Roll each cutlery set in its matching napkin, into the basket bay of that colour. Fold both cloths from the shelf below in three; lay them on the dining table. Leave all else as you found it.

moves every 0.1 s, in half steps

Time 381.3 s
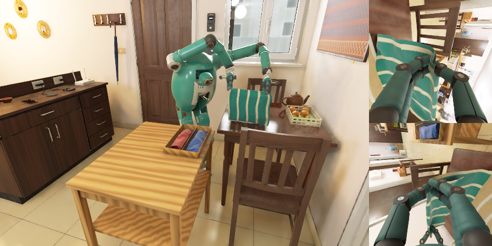C523 R583583615488553416507585552000t500493646i512504648m488507648e544503630 L643590595476553419485415449000t500509646i512496647m488497648e659519706

R492512479500502500500 L494512478
R494512480 L496512480
R495510484 L495510482
R495508490 L497506488
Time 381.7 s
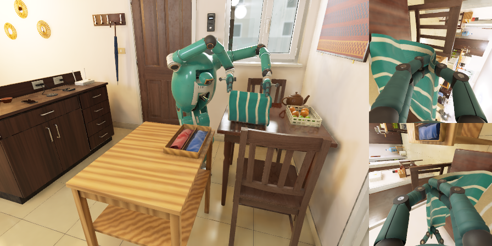C523 R582585611488553416508585552000t500493646i512504648m488507648e544504627 L641593591476553419485415449000t500509646i512496647m488497648e659522701

R498504494 L498504494
R500502496 L500502498
hold
R500500500500502500500
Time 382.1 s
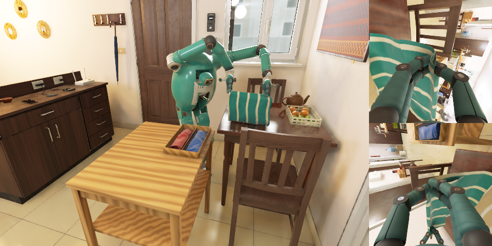C523 R581586610488553416508585552000t500493646i512504648m488507648e544504627 L641594590476553419485415449000t500509646i512496647m488497648e659522701

hold
L500500500
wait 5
L500498498
R498500498 L500496496
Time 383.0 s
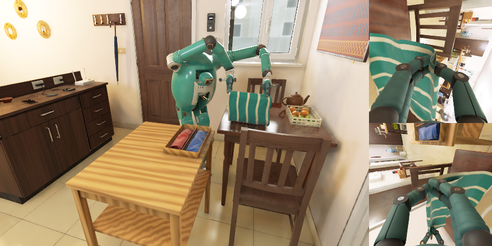C523 R581586610487553416508585552000t500493646i512504648m488507648e544505627 L641593590476553419485415449000t500509646i512496647m488497648e659522700

R498498494 L498494494
R497498490 L497494492
R495498488500498500500 L497492488
R495500486 L495494486
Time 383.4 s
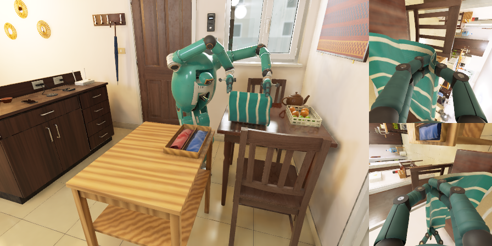C523 R581586608488553416508585552000t500493646i512504648m488507648e543504625 L641592588476553419485415449000t500509646i512496647m488497648e659521699

R495500486 L495496484
R495500486 L495498484
R495500486 L495500486
R495502486 L497504486
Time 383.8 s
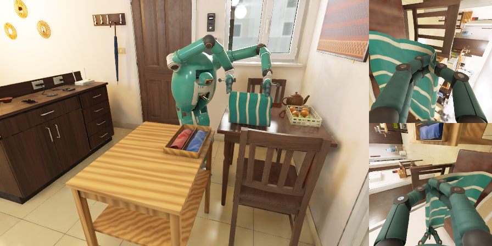C523 R580586605488553416508585552000t500493646i512504648m488507648e542504623 L639592585476553419485415449000t500509646i512496647m488497648e658521696

R495502488 L497508488
R497502490 L497508490
R497502492e498496500 L498506494
L500502496
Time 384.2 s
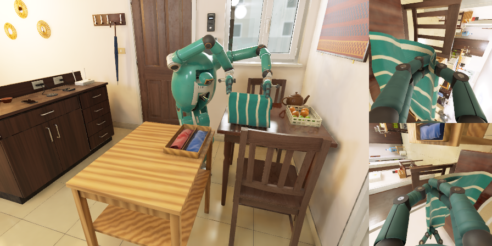C523 R579586602488553416507585552000t500493646i512504648m488507648e541503622 L639593583476553419485415449000t500509646i512496647m488497648e658522694

L500500498
hold
hold
hold
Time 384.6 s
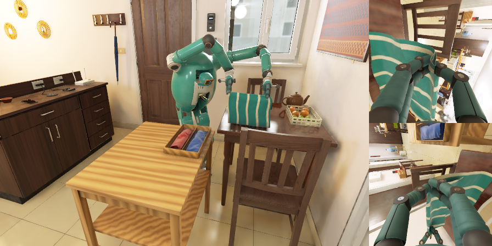C523 R579586602488553416508585552000t500493646i512504648m488507648e541503623 L639593582476553419485415449000t500509646i512496647m488497648e658522693

hold
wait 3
R500496502 L500498502
R500492504 L502494506
R502488506 L503490510
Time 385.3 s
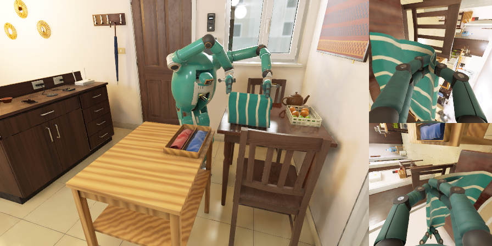C523 R579585603488553416508585552000t500493646i512504648m488507648e541503623 L639593583476553419485415449000t500509646i512496647m488497648e658522694

R503488508 L503490512
R503488508 L505490514
R503488510 L505490514
R505488510 L505492514
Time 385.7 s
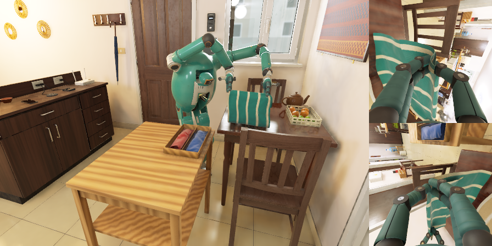C523 R579583605488553416508585552000t500493646i512504648m488507648e540501624 L640590586476553419485415449000t500509646i512496647m488497648e658520697

R505490512 L505492516
R503492512 L505494518
R503496512 L507498517
R505498514 L507498517
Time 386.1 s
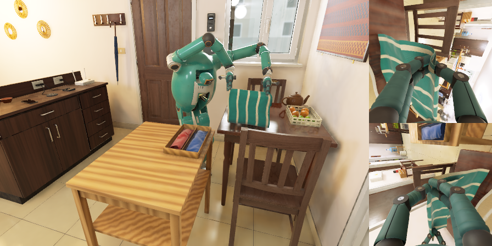C523 R580581607488553416508585552000t500493646i512504648m488507648e541500625 L641589589476553419485415449000t500509646i512496647m488497648e658518700

R505498514502498500500 L505498518500498500500
R503498514 L506500520
R503500512500498500500 L506500520500498500500
R503500514 L505500518500498500500
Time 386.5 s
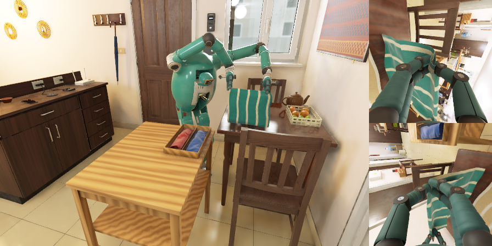C523 R581581610489553416507585553000t500493646i512504648m488507648e541500627 L642589594477553418486415449000t500509646i512496647m488497648e659518705

R503498514500496500500 L505500518500496500500
R503500510 L503502516
R500506500 L502506504
R497510490 L497510492
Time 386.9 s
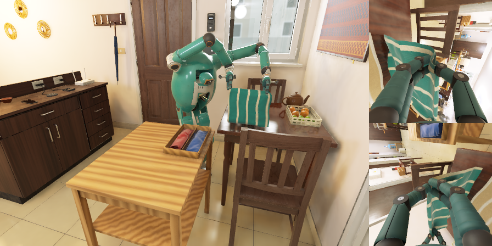C523 R582581612490553416506585553000t500493646i512504648m488507648e542501627 L643589596479553418487415449000t500509646i512496647m488497648e659519708

R495514486 L495514486
R495514486 L497514486
R495514486 L497512486
R495512486 L495512486
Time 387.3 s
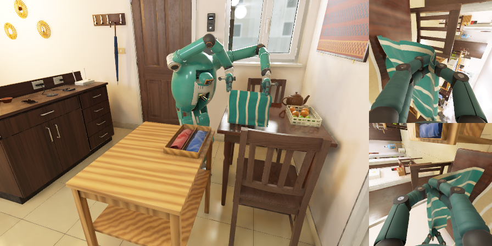C523 R581584609490553416506585553000t500493646i512504648m488507648e542502625 L642592593479553418487415449000t500509646i512496647m488497648e660522705

R495512486 L497514486
R497514486 L497512486
R497514488e502504500 L497512488
R497510490 L497512490
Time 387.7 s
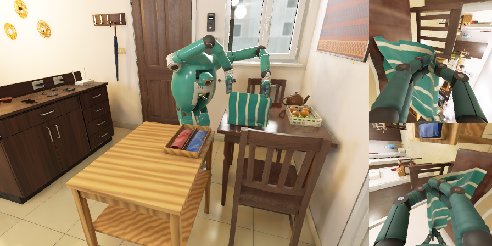C523 R580587606490553416506585553000t500493646i512504648m488507648e542504624 L641595590479553418487415449000t500509646i512496647m488497648e660525702

R498506494 L499506492
L500506496
R500502498
L500500500
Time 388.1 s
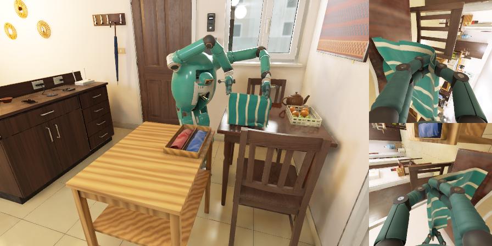C523 R580588605490553416506585553000t500493646i512504648m488507648e542504624 L641596589479553418487415449000t500509646i512496647m488497648e660526701

hold
hold
hold
hold
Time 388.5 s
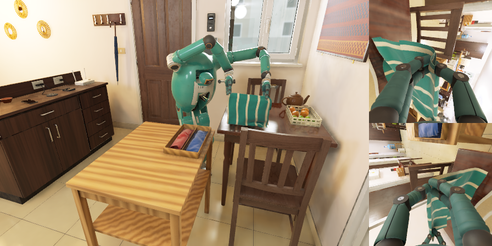C523 R580588605490553416506585553000t500493646i512504648m488507648e542504624 L641596589479553418487415449000t500509646i512496647m488497648e660526701

hold
hold
R500496502 L500496500
R500492502 L500492502
R500486502 L500486502
